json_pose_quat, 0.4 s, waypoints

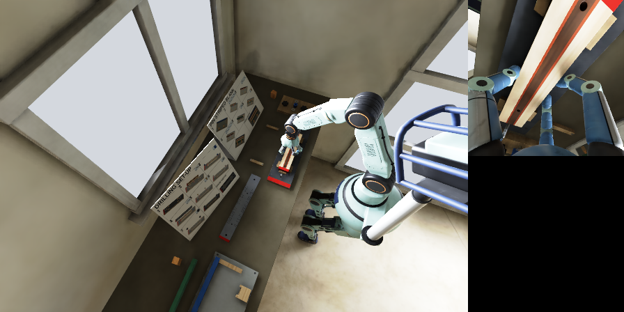R 390 -83 36, -3 -2 -100, 100 2 -3, 52, tips 0 -52 146, 18 15 144, -23 15 144. Base. Camera 343 646 1238, 23 -42 -88, -90 -43 -3
{"arm": {"position": [0.390, -0.083, 0.036], "rotation": [0.006, -0.700, -0.714, 0.018], "gripper": 0.052, "thumb": [0.000, -0.052, 0.146], "index": [0.018, 0.015, 0.144], "middle": [-0.023, 0.015, 0.144]}, "base": [0.000, 0.000, 0.000]}

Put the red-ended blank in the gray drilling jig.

{"arm": {"position": [0.390, -0.083, 0.034], "rotation": [0.007, -0.700, -0.714, 0.018], "gripper": 0.081, "thumb": [0.000, -0.065, 0.147], "index": [0.038, 0.024, 0.145], "middle": [-0.042, 0.024, 0.145]}}
